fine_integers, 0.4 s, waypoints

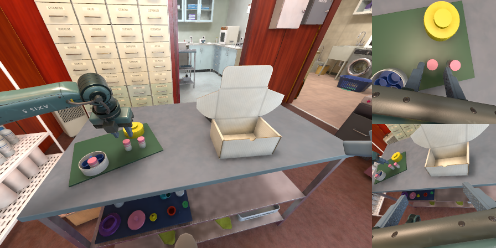R 282 -298 261, 68 41 -60, 41 -90 -15, 110. L 510 232 94, 34 4 -94, 10 -99 -1, 39. Base. Head 0 34. Camera 117 0 407, 83 0 -56, 0 -100 0
28172,-29770,26074,-25162,-4506,-11913,11000,51012,23172,9412,-30668,-1592,-5424,3911,0,0,0,4,6004

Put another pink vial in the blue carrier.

28193,-29753,26071,-25165,-4506,-11908,11000,51685,23497,5580,-30752,-1624,-5417,3528,2,-1,0,1,6006
